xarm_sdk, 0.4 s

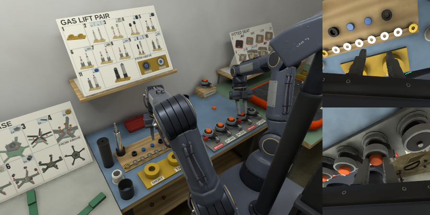R 308 -360 835, -41 24 -88, -50 -87 0, 25. L 431 126 872, 0 0 -100, -48 -88 0, 38. Base. Camera -136 539 1507, 65 -51 -56, -63 -77 -4
right.set_servo_cartesian([307.7, -360.2, 834.9, -179.8, 28.7, -30.0])
right.set_gripper_position(193)
left.set_servo_cartesian([430.5, 126.3, 872.3, -179.8, 0.0, -28.5])
left.set_gripper_position(294)
base.move(0.0, 0.0, 0.0)

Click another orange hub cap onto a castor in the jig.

right.set_servo_cartesian([307.5, -360.5, 838.1, -179.8, 28.6, -29.9])
right.set_gripper_position(121)
left.set_servo_cartesian([430.3, 126.3, 872.8, -179.9, 0.0, -28.5])
base.move(0.1, 0.1, 0.0)
